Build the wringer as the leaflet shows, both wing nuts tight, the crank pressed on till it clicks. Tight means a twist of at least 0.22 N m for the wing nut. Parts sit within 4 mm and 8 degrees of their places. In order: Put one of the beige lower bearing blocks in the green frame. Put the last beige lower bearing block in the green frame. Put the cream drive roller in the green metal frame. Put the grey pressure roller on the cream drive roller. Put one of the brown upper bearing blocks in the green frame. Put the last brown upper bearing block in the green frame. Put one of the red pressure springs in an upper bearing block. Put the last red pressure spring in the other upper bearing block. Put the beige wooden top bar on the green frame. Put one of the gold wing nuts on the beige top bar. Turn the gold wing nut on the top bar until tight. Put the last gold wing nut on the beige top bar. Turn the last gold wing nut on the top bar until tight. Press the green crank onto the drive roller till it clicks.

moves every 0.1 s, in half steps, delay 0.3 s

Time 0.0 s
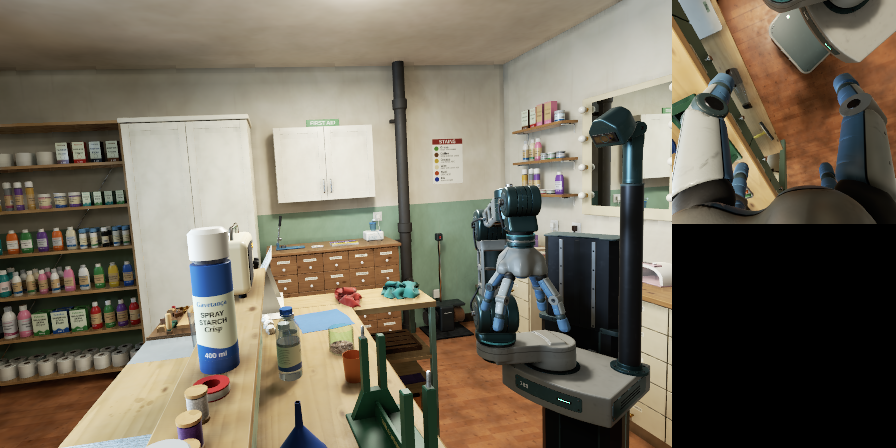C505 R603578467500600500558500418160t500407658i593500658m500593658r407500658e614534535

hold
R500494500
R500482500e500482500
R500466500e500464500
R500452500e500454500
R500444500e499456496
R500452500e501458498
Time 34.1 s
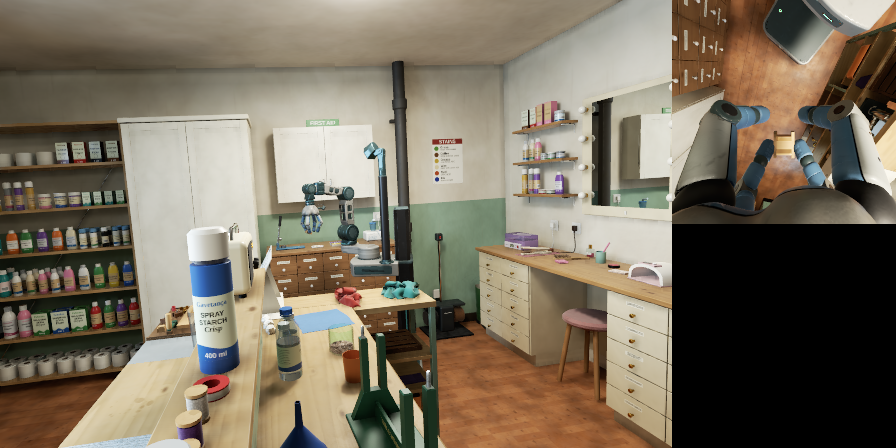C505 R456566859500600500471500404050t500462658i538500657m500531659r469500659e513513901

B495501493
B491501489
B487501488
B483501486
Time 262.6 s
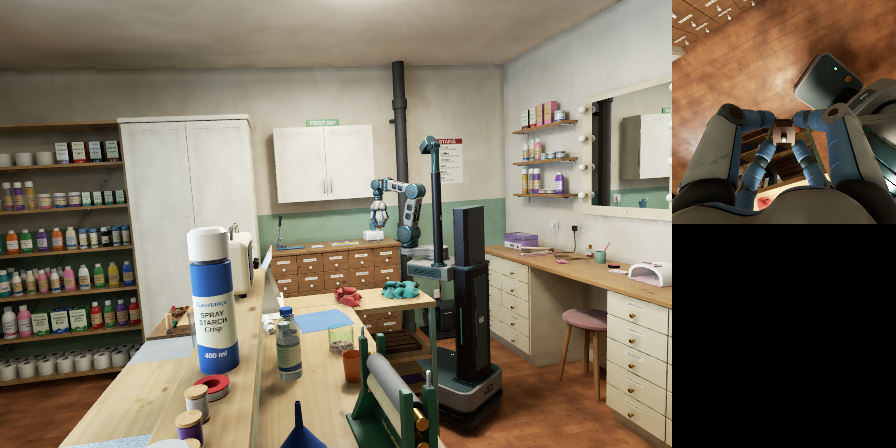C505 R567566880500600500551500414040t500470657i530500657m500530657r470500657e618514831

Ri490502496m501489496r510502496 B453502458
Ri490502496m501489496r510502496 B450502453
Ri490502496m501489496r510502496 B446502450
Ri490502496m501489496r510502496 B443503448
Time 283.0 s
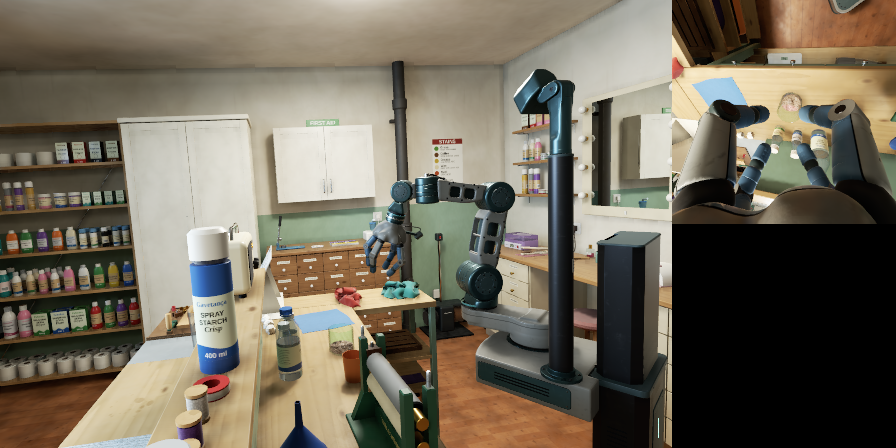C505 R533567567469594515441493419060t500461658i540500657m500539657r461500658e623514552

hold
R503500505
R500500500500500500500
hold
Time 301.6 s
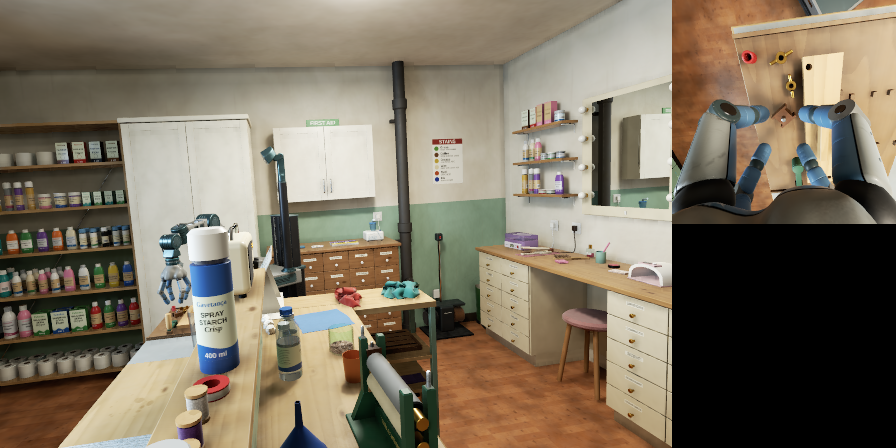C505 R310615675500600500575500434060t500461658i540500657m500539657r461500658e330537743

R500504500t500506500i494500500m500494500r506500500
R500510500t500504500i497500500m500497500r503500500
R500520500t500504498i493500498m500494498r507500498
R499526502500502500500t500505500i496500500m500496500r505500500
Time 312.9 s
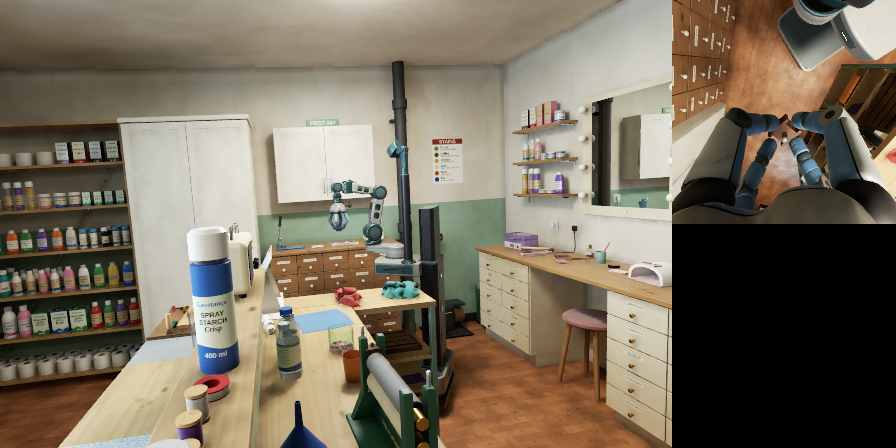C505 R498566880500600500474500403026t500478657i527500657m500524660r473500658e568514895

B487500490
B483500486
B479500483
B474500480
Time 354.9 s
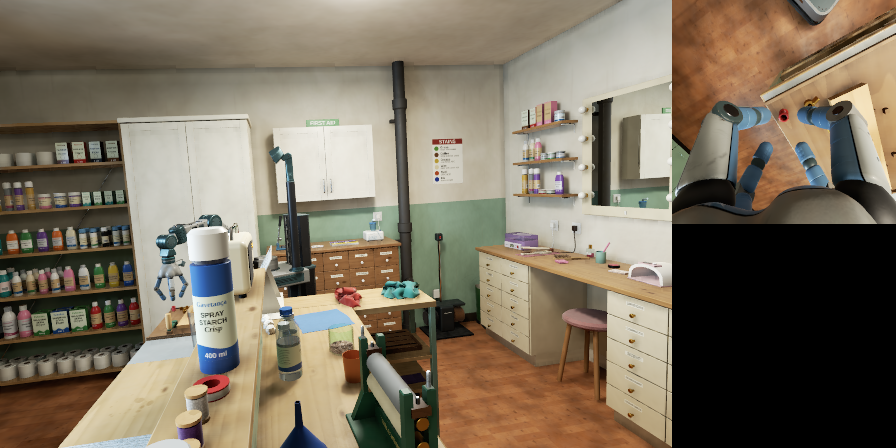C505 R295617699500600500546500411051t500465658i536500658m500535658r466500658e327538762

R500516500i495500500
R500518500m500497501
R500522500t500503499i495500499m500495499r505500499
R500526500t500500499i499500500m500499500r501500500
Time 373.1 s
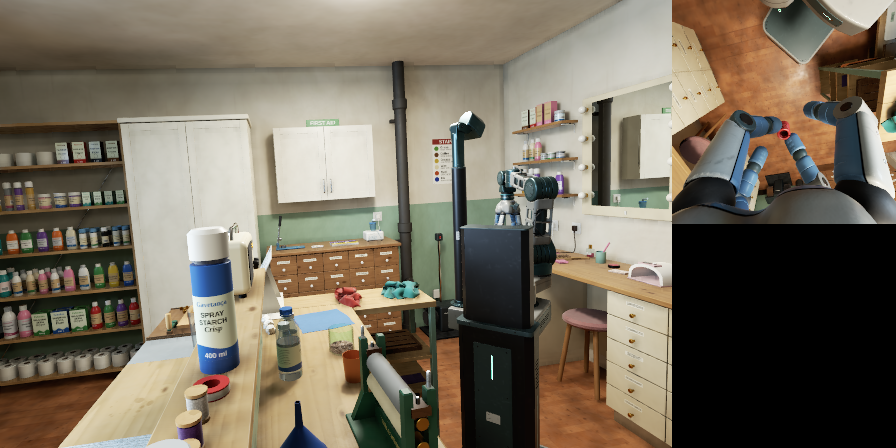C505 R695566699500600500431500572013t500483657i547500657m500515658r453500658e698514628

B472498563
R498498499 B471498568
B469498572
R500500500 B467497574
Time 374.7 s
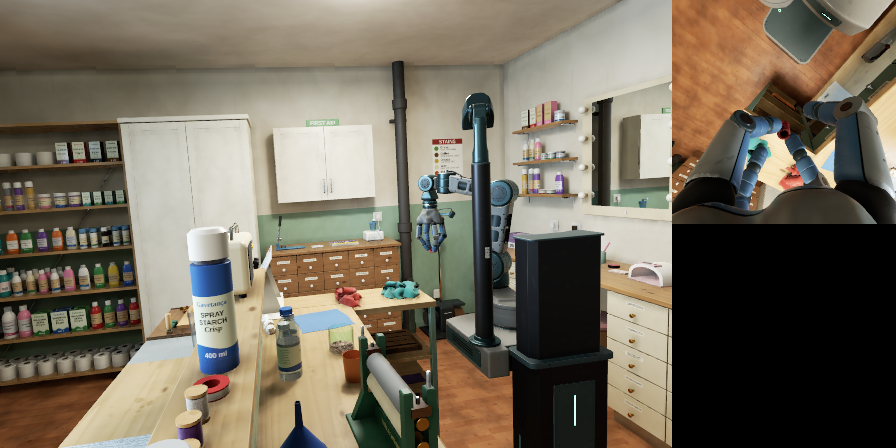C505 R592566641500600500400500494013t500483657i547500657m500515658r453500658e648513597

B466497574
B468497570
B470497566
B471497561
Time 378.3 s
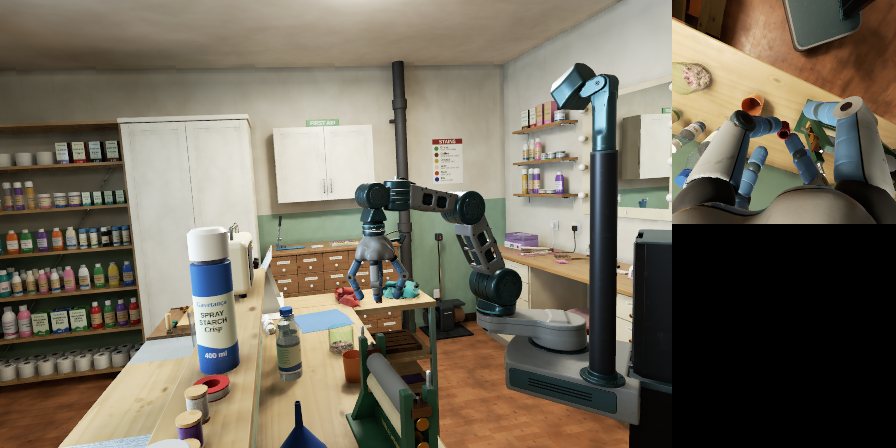C505 R523571497502600501484501401013t500483657i547500657m500515658r453500658e588519523

R482510422500468500500
R488508447500478500500
R494504468500486500500
R496502486
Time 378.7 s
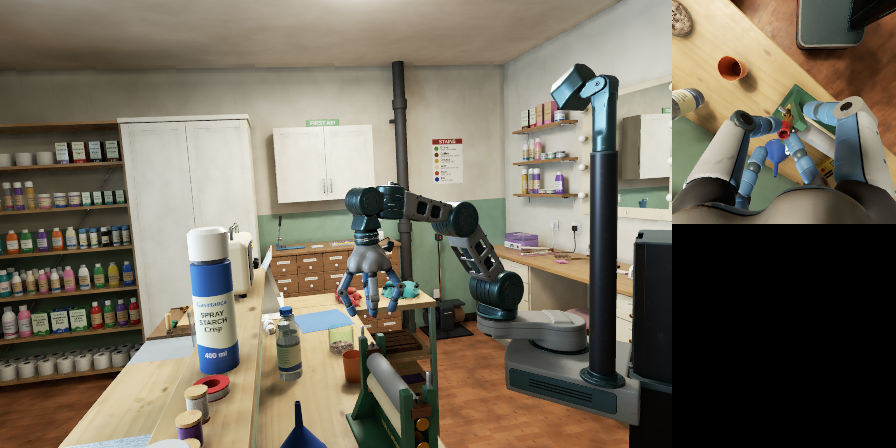C505 R518573476503600502511502401013t500483657i547500657m500515658r453500658e578526508

hold
R500500500499500502500
hold
hold
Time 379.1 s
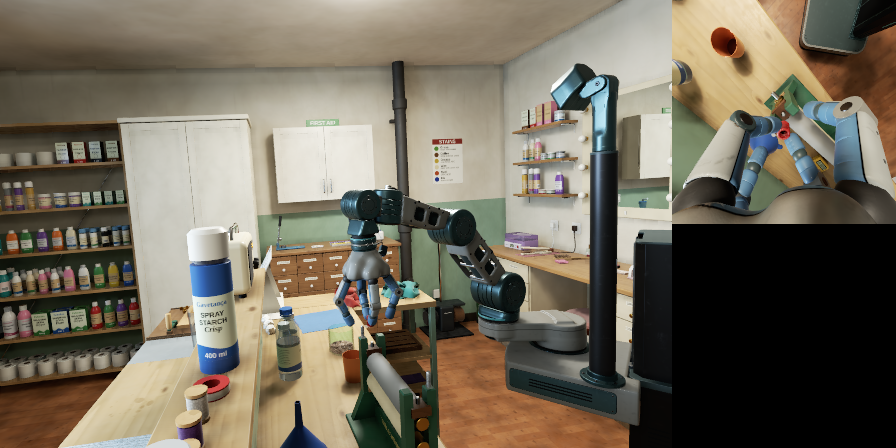C505 R516574468503600503523502403013t500483657i547500657m500515658r453500658e574529501

R502502501
R501504503
R501512503500498500500
R501520503
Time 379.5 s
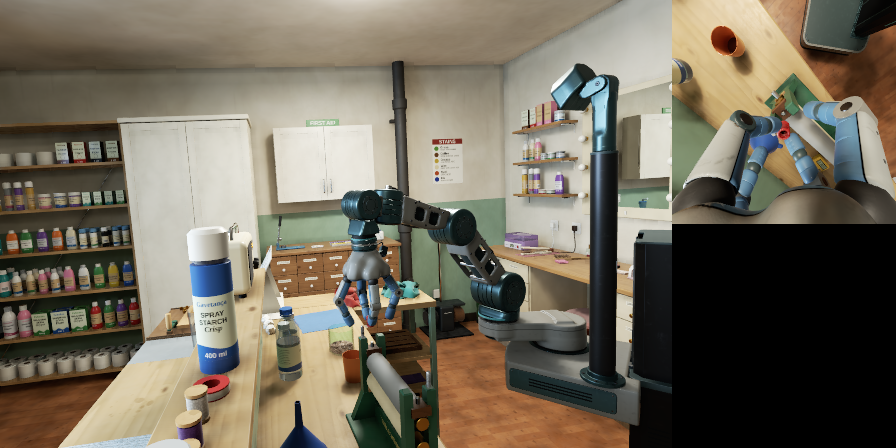C505 R516575468502600502523502403013t500483657i547500657m500515658r453500658e575529501

R502526501
R502528501
R500528500
R500526500
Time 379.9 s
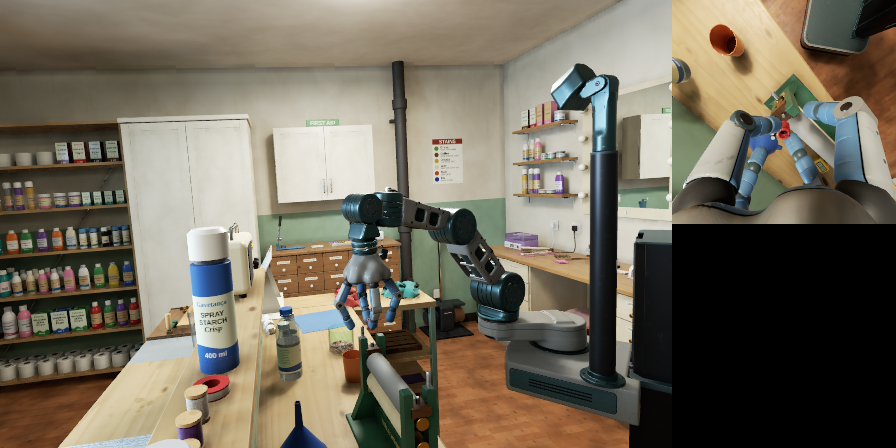C505 R516577468502600503524502403013t500483657i547500657m500515658r453500658e575529502

R502522501
R502518501
R499516502
R499514502
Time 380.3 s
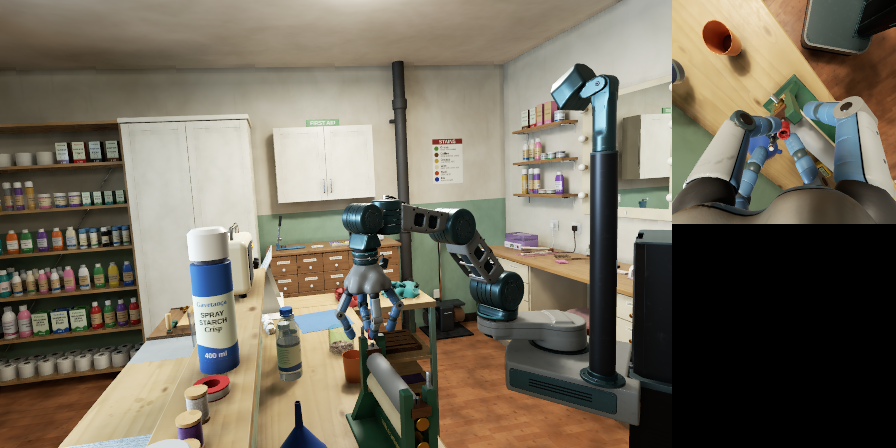C505 R516583468503600503524502403013t500483657i547500657m500515658r453500658e575529504

R500510500
R500506500
hold
hold
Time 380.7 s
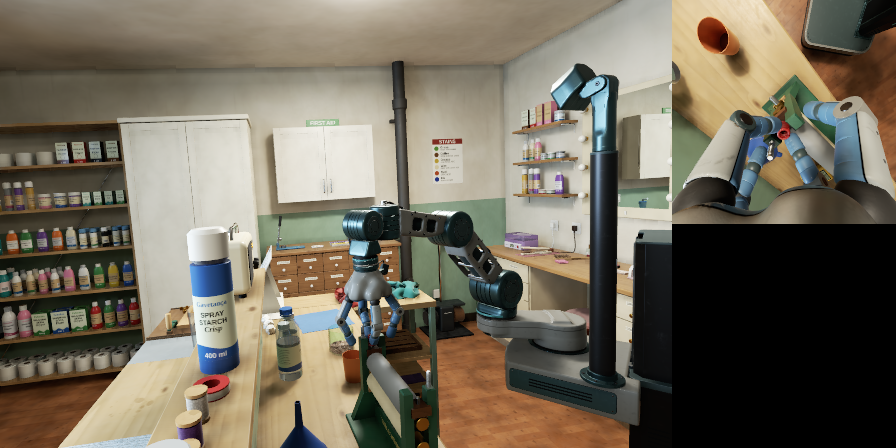C505 R516587469503600503524502403013t500483657i547500657m500515658r453500658e574531506

hold
Rt500497499m500503500
hold
Rt500497499
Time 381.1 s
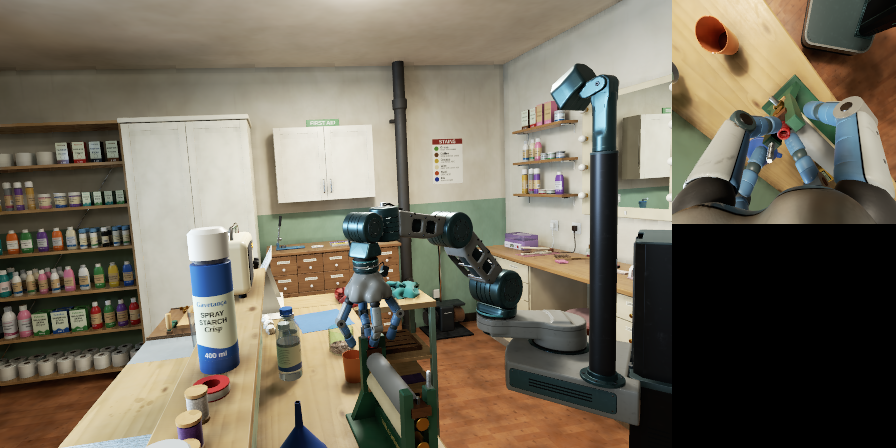C505 R516587469502600502524502403013t500483657i547500657m500515658r453500658e574531506

Rt500496499m500503500
Rt500494501
Rm500503500
hold
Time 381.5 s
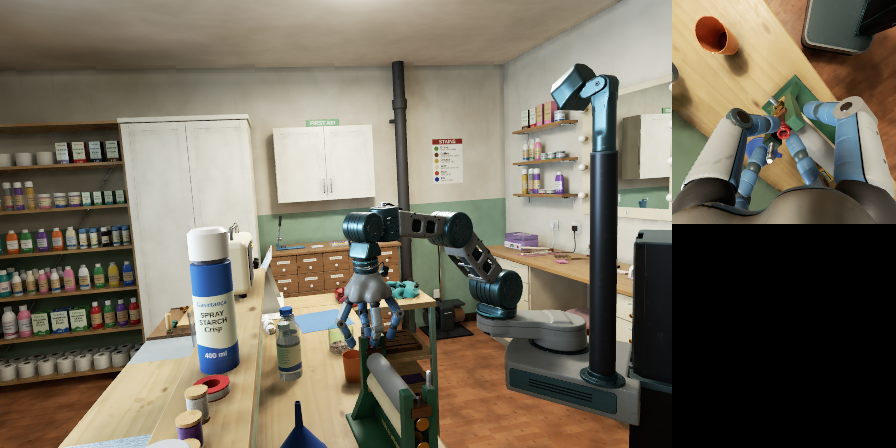C505 R516587469502600502524502403019t500480656i547500657m500517658r453500658e574531506

Rm500503500
hold
Rm500502500
Rm500502500
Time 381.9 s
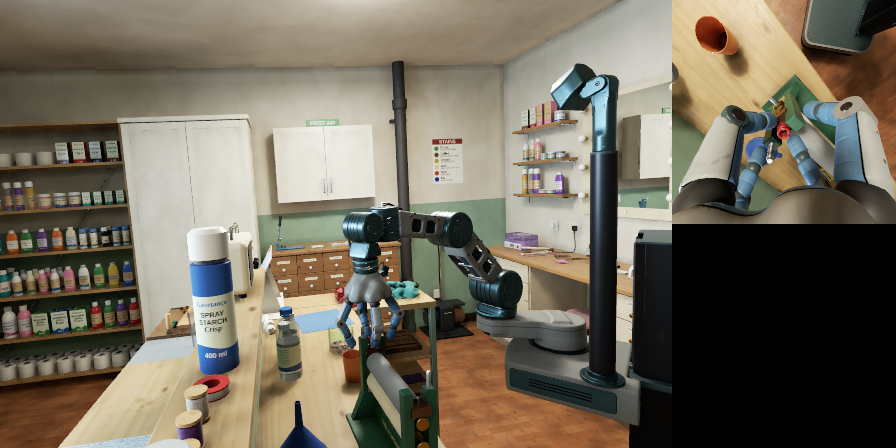C505 R516587469502600502524502403028t500474657i547500657m500521658r453500658e574531506

Rm500502500
Rt500487500i492500500m500516500r508500500
R502496501t500480500i498500500m500522500r502500500
R500490500
R500478500
R501464503t500498500
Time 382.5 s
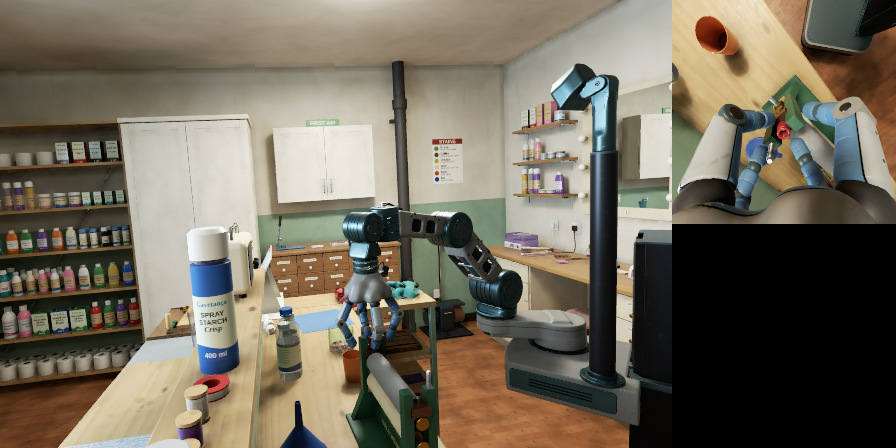C505 R516587469502600502524502403044t500467657i544500657m500530658r456500658e574531506

R504450512500504500500i501500500r499500500e513478487
R506446527501508498500
R509452547502514501500
R514462570502522501500
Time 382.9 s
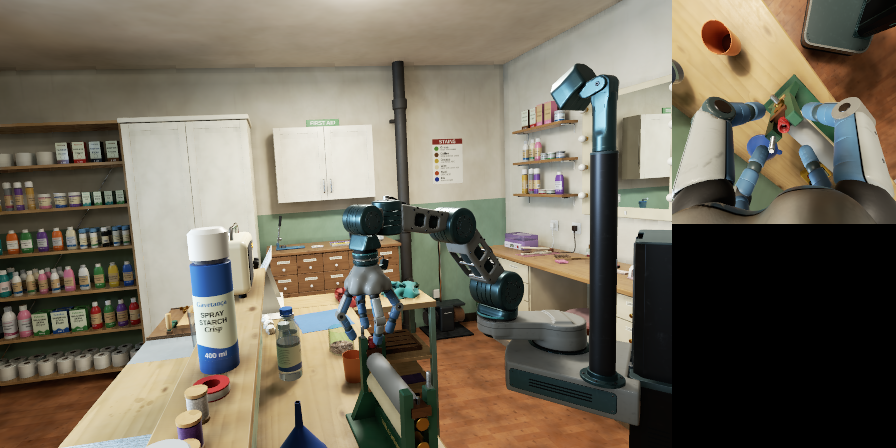C505 R516582469502600502524501403071t500454657i545500657m500545658r455500658e576529505

R523474590500526500500
R528484598500528500500
R530490601502528501500
R529490602500526500500
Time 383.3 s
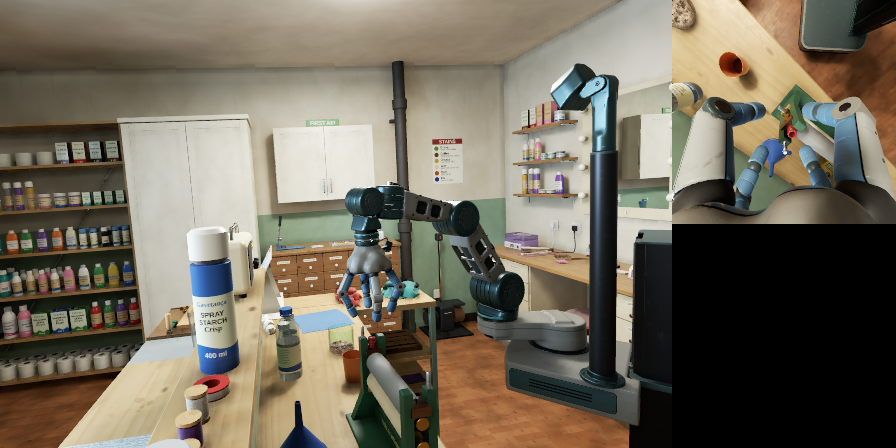C505 R519572481503600502511502401072t500455657i545500657m500545658r455500658e579524509

R527492602500524500500
R530492601500524500500
R533492597499524502500
R540492594499522502500
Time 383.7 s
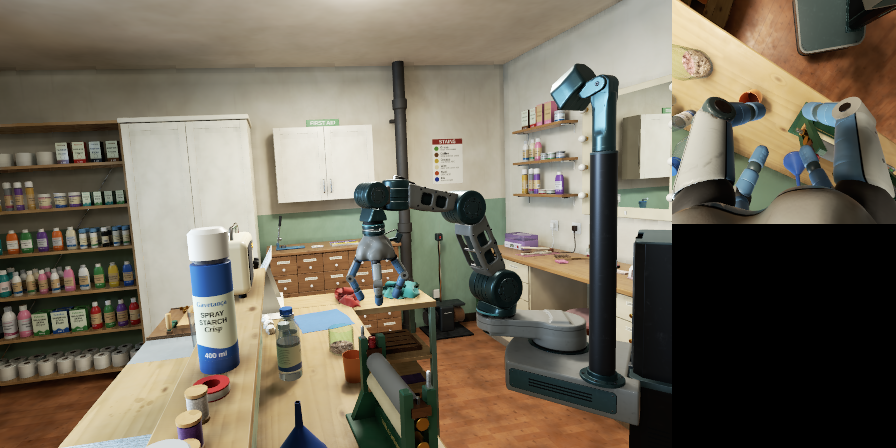C505 R525570502502600502492502400072t500455657i545500657m500545658r455500658e589518523

R556492586500520500500
R566494581500520500500
R574494575500520500500
R579492573500518500500
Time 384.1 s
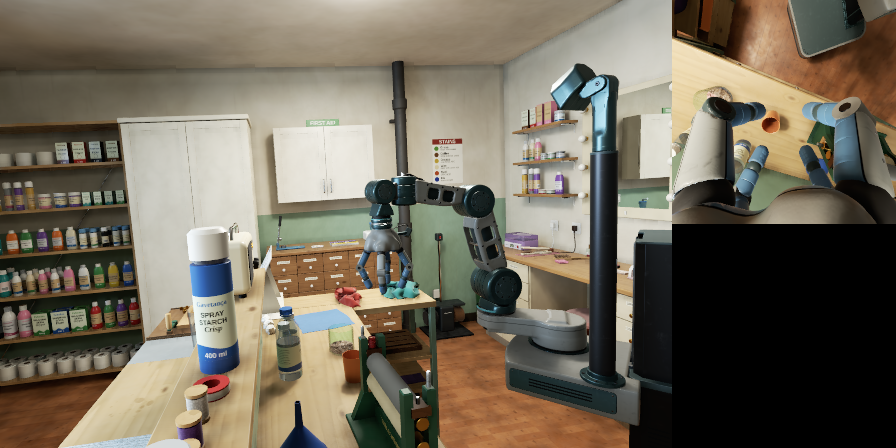C505 R533569522501600501475501403072t500455657i545500657m500545658r455500658e600515535

R583494568500518500500
R585494560500516500500
R578494549501514498500
R564496541499512497500
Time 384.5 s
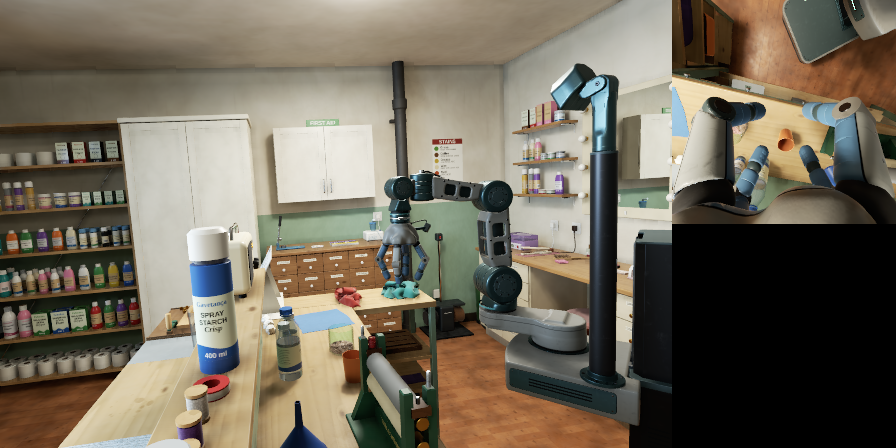C505 R549568538500600500462500408072t500455657i545500657m500545658r455500658e617513543

R546498528499510497500
R528496516
R513498506500502500500
R504500501
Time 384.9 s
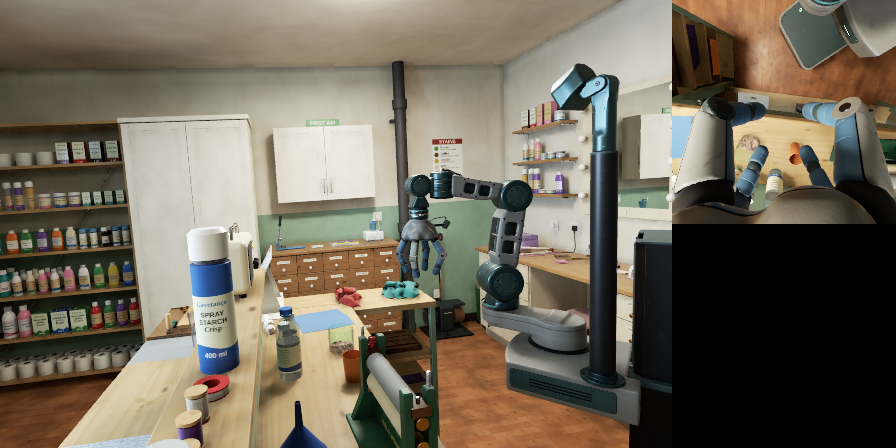C505 R564567548500600500452500412072t500455657i545500657m500545658r455500658e634514547

hold
hold
hold
B501500496
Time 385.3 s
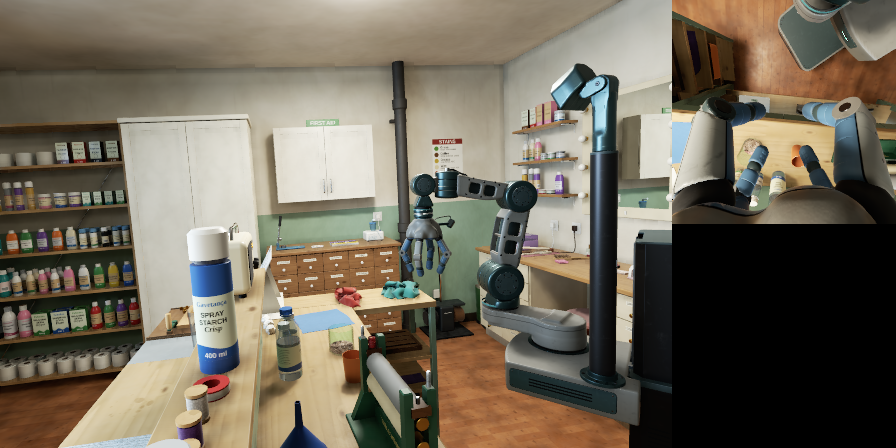C505 R567567549500600500451500413072t500455657i545500657m500545658r455500658e638514548

B504500490
B508500483
B511500476
R499500502 B513500470
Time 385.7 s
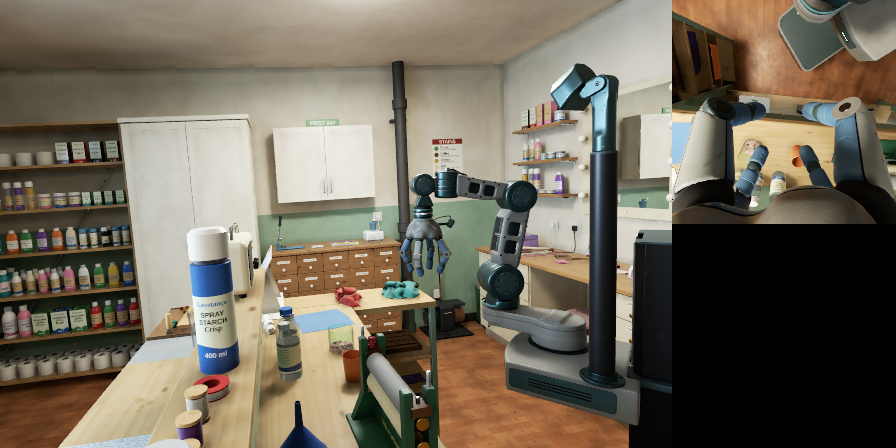C505 R567567550500600500451500413072t500455657i545500657m500545658r455500658e638514548

B515499463
B518499457
B522499452
B524499448
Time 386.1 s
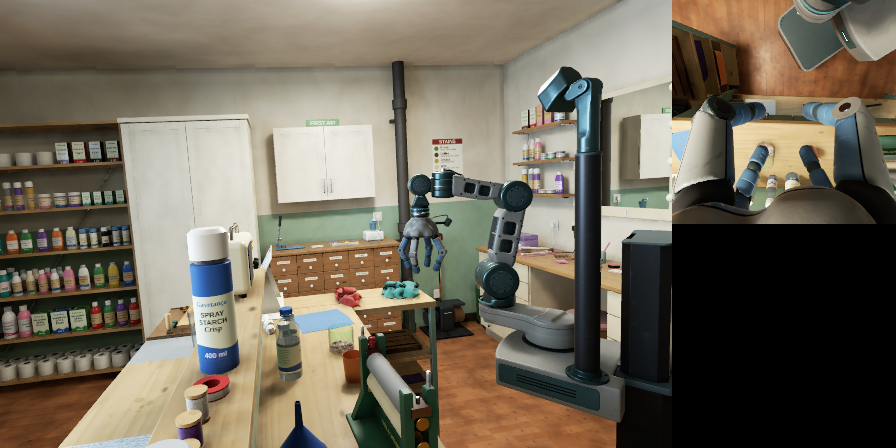C505 R566567561500600500444500417072t500455657i545500657m500545658r455500658e637514552

R501500503 B526499442
B528498437
R501500503500502500500 B530498432
B531498429
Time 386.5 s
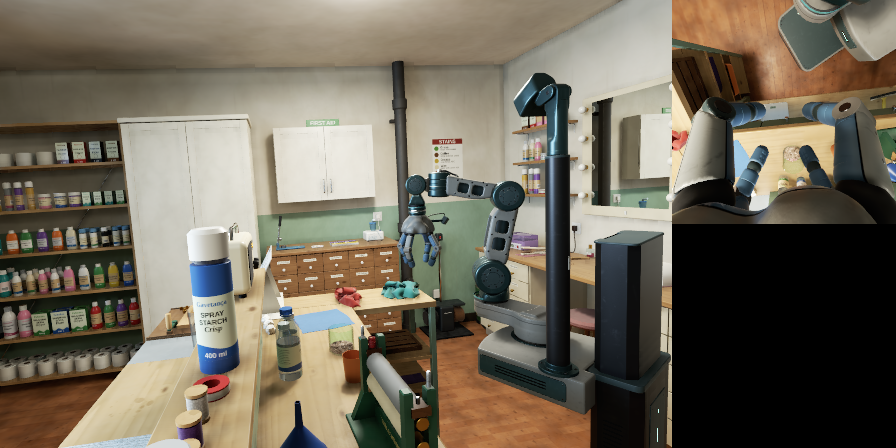C505 R569567582500600500432500427072t500455657i545500657m500545658r455500658e637514562

B533498426
B534497422
B535497419
B536497419
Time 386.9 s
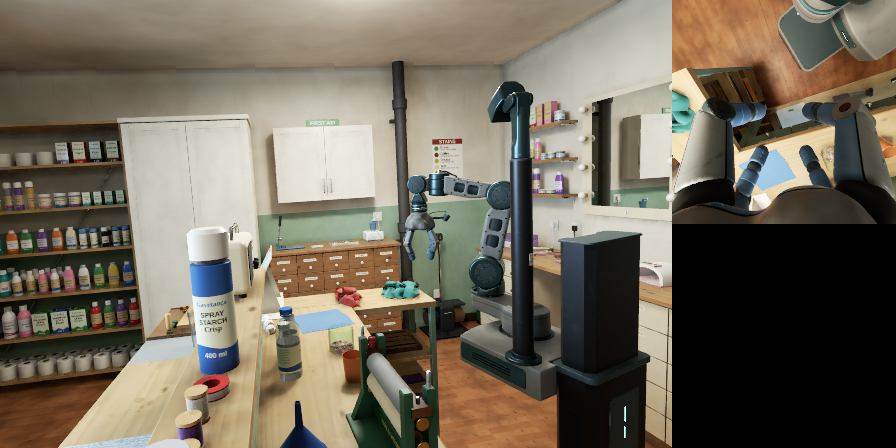C505 R577567611500600500417500444072t500455657i545500657m500545658r455500658e640514576

B536497419
B536497417
B537497416
B537497417
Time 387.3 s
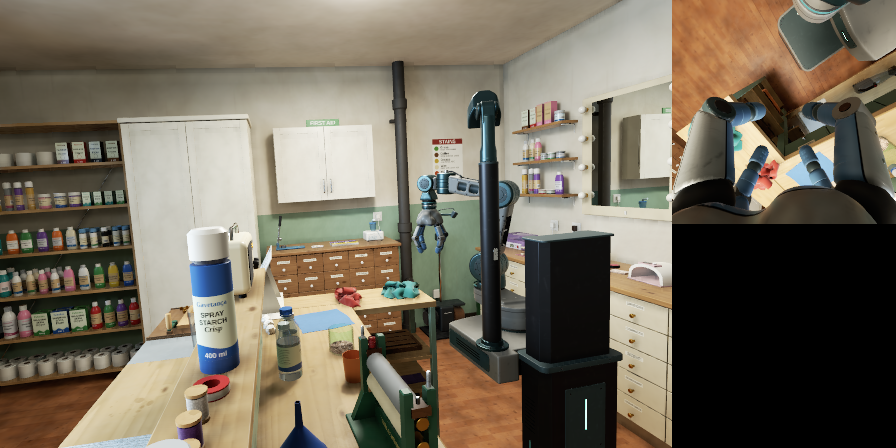C505 R594567641500600500406500466072t500455657i545500657m500545658r455500658e646514591

B536497418
B535497420
B534497423
B533497426
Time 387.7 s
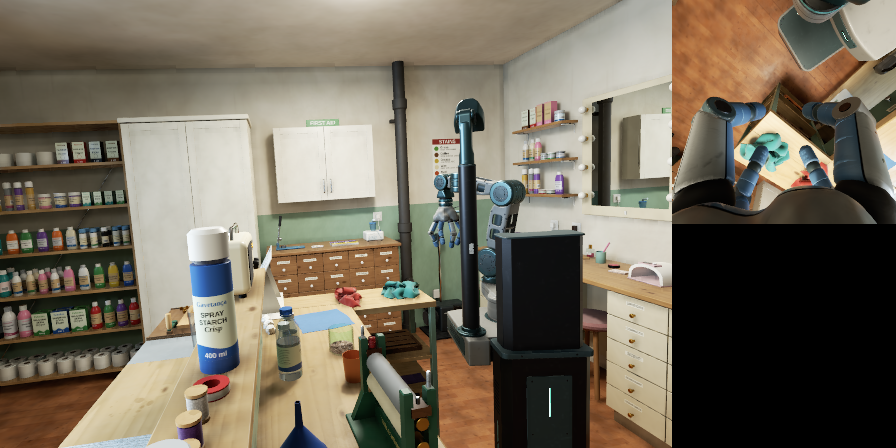C505 R619567666500600500400500491072t500455657i545500657m500545658r455500658e657514605

B531497429
B530497433
B528498438
B526498443
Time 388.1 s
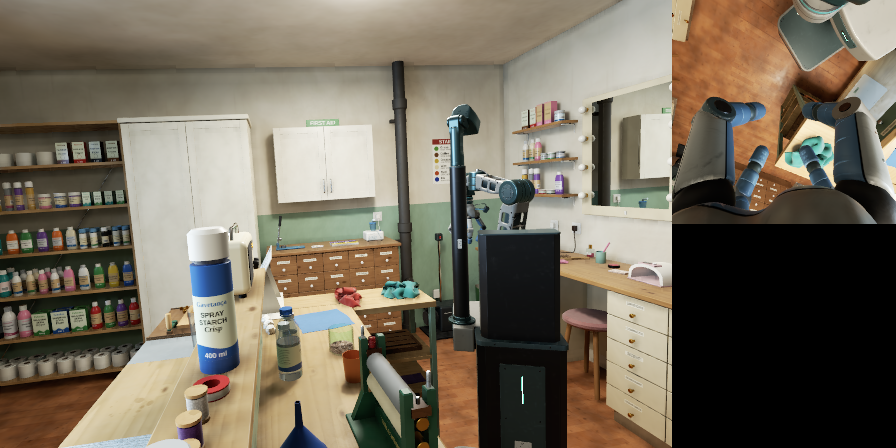C505 R647567683500600500401500514072t500455657i545500657m500545658r455500658e670514615

B523498447
B521498451
B519498458
R498500499 B516498464
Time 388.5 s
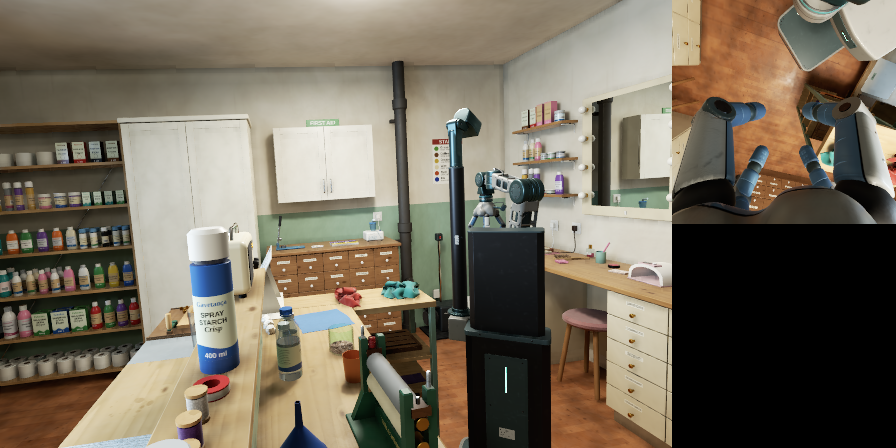C505 R672567692500600500406500533072t500455657i545500657m500545658r455500658e682514621

B513499471
B510499477
B507499483
R497500501500498500500 B504499488
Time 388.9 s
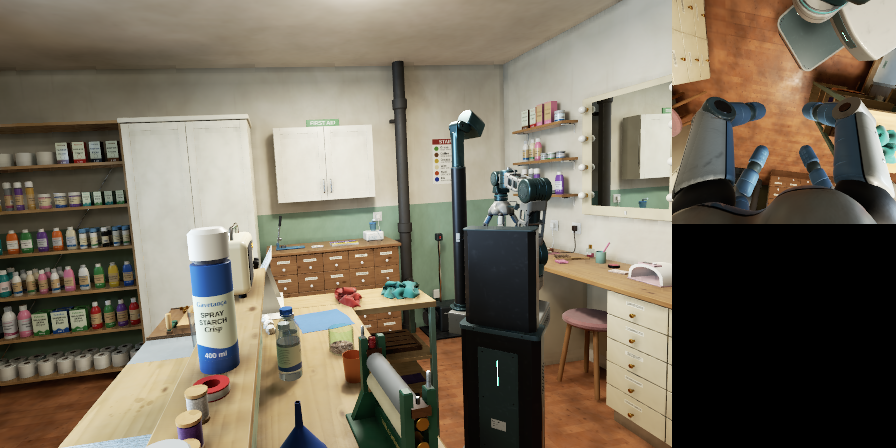C505 R689567695500600500410500544072t500455657i545500657m500545658r455500658e691514624

hold
hold
hold
hold
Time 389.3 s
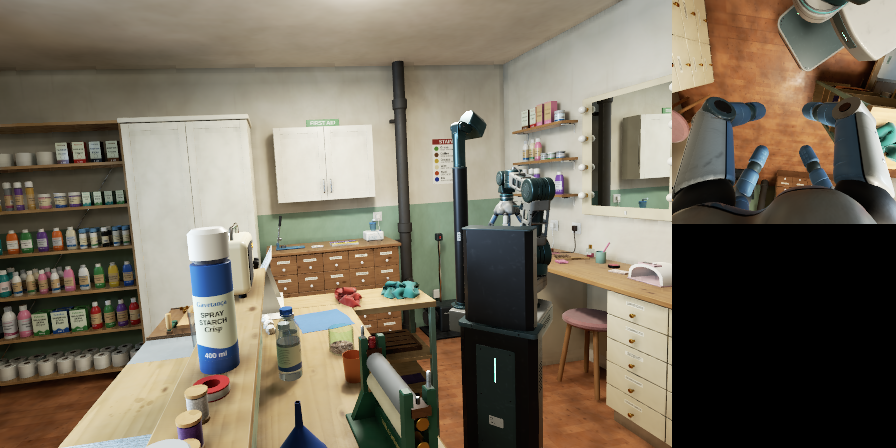C505 R695567696500600500412500547072t500455657i545500657m500545658r455500658e694514625

hold
hold
hold
B500500500
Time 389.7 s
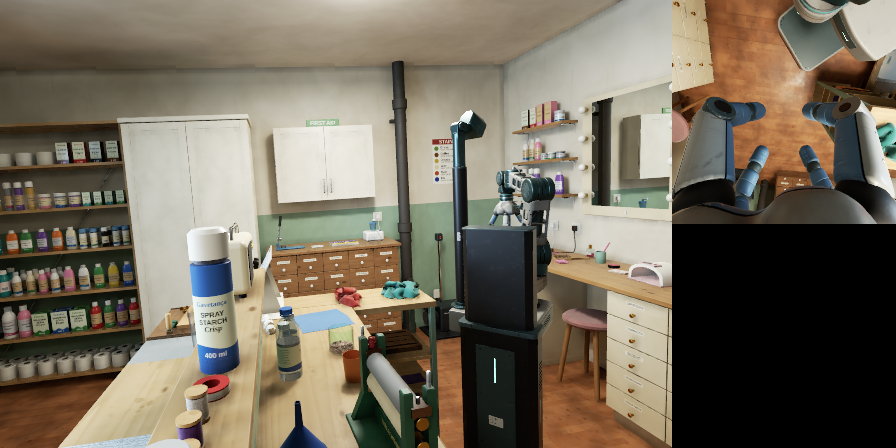C505 R695567696500600500412500547072t500455657i545500657m500545658r455500658e694514625

B503500503
B507500506
B512500511
B517500517
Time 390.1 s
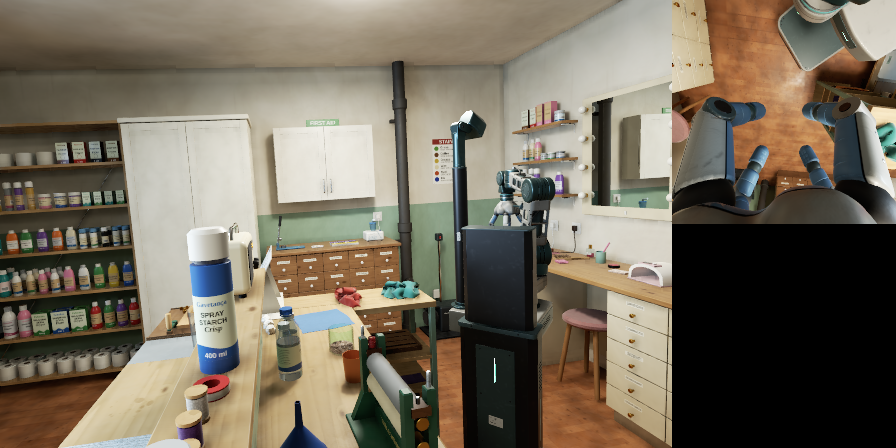C505 R695567696500600500412500548072t500455657i545500657m500545658r455500658e694514625

B522501523
B526501528
R499500502 B530501531
B535502534
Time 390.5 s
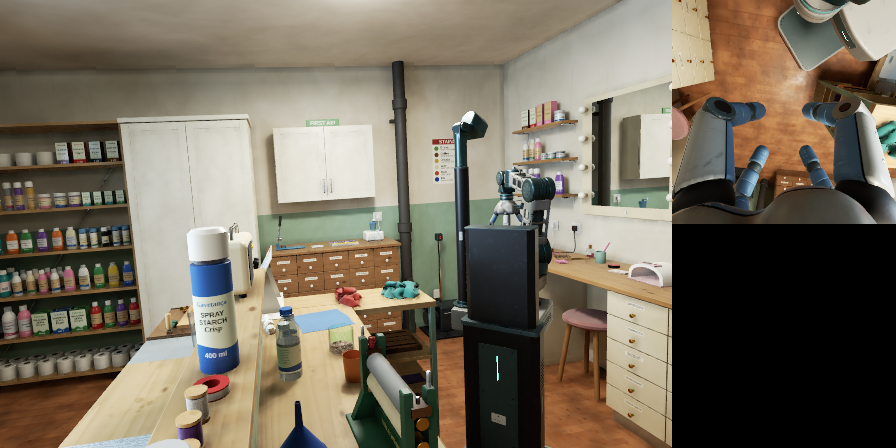C505 R697567701500600500411500546072t500455657i545500657m500545658r455500658e697514629

B540502538
B544503540
B547503542
B551504544
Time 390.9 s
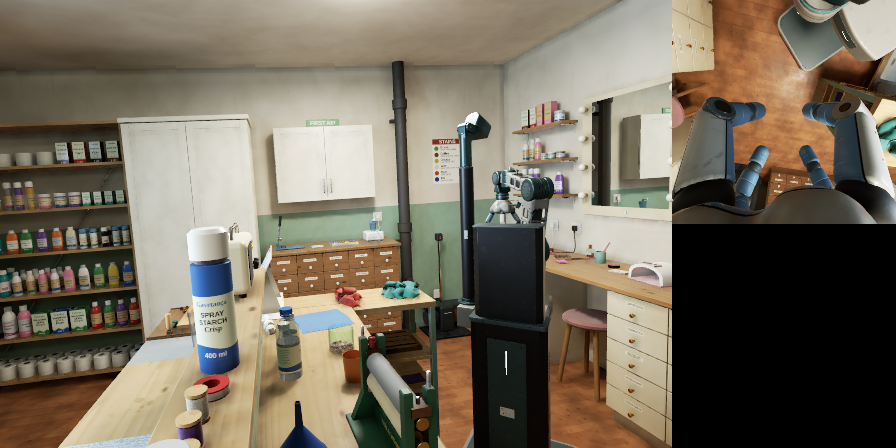C505 R697567715500600500408500539072t500455657i545500657m500545658r455500658e702514642

B554504544
B558504545
B561504546
B563504548
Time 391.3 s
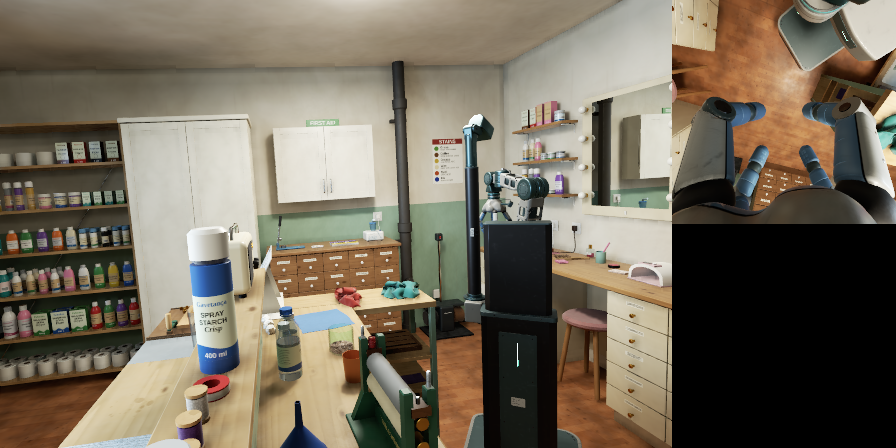C505 R695567736500600500404500527072t500455657i545500657m500545658r455500658e709514664

B565505549
R498500499 B568505550
B570505550
B572504550
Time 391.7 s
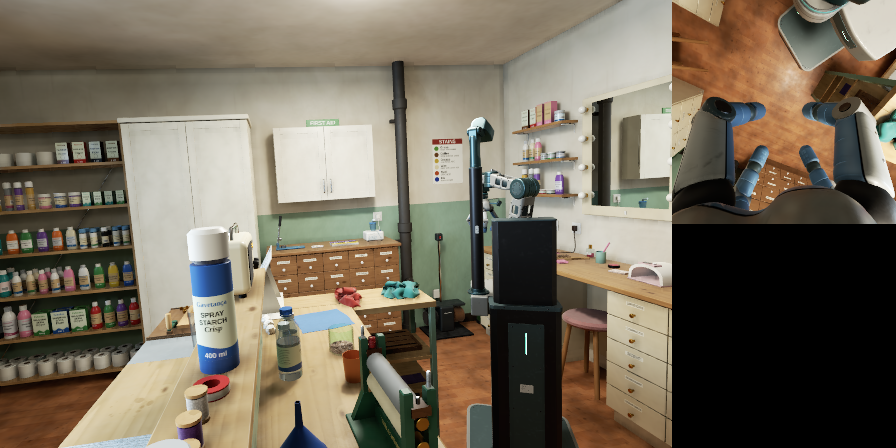C505 R689567763500600500401500513072t500455657i545500657m500545658r455500658e714514692

B573504552
B574505554
B574505556
B574505554
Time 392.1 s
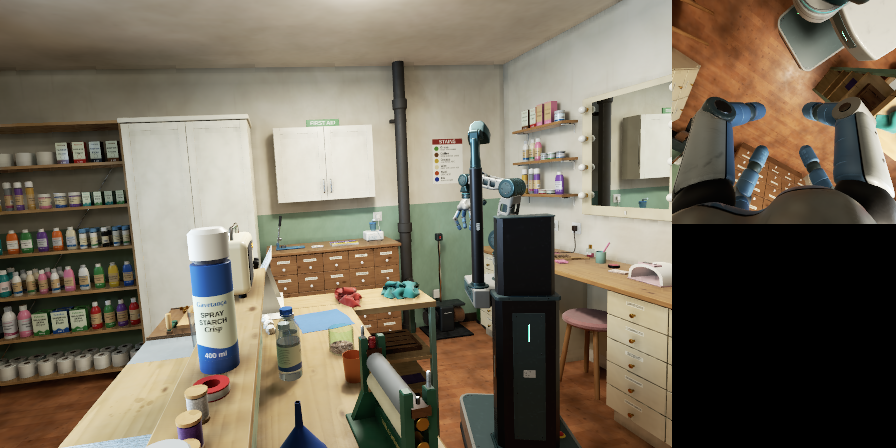C505 R678567791500600500400500496072t500455657i545500657m500545658r455500658e714514725

B574505554
B575505554
B574504553
B573504552
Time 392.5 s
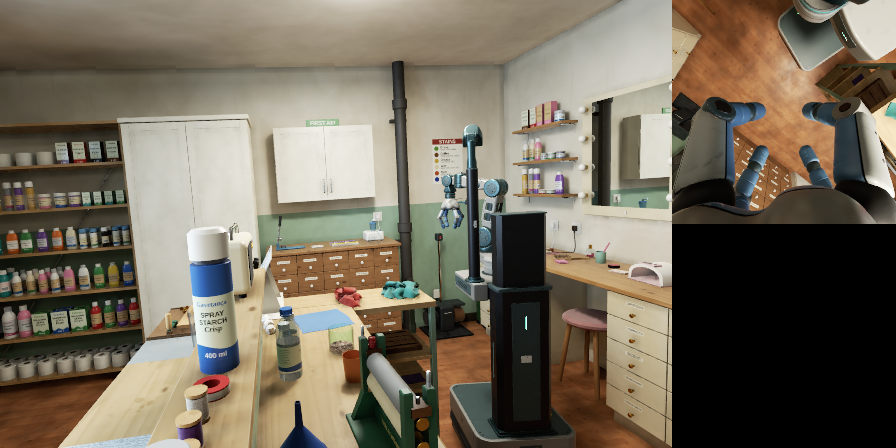C505 R662567819500600500402500479072t500455657i545500657m500545658r455500658e709514761

B572504552
B570504551
B568504549
B566503548
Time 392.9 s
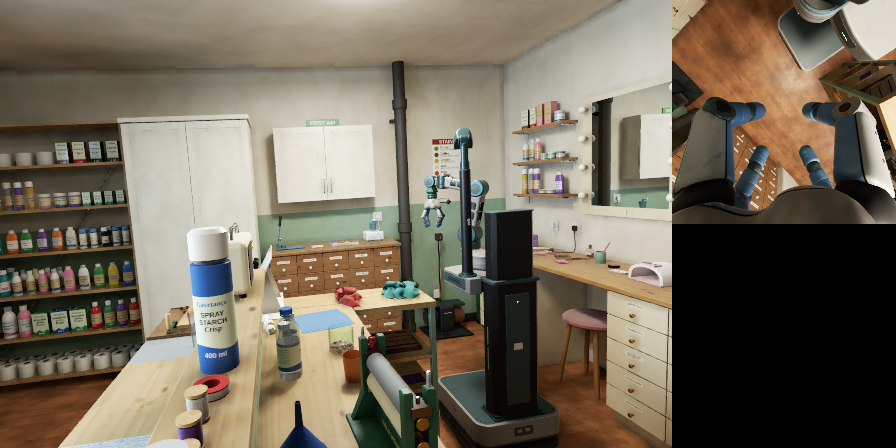C505 R641567844500600500407500462072t500455657i545500657m500545658r455500658e698514794

B564503545
B562503544
B559502542
B556502538
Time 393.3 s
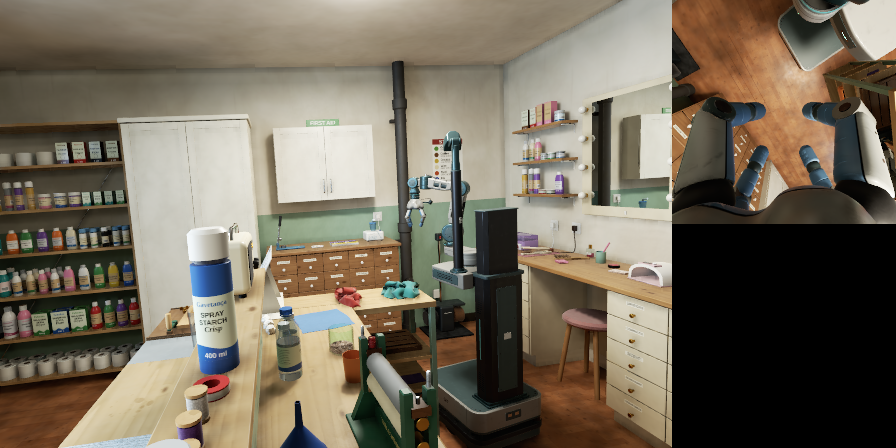C505 R619567863500600500415500448072t500455657i545500657m500545658r455500658e682514824

B552502537
B549501535
B545501531
B541501529
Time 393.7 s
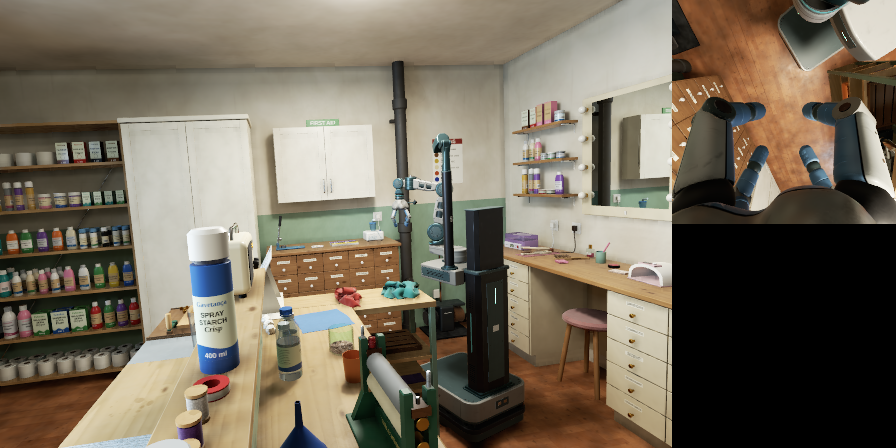C505 R597567877500600500423500437072t500455657i545500657m500545658r455500658e665514847

B537501527
B533500523
R502500501 B528500520
B524500518
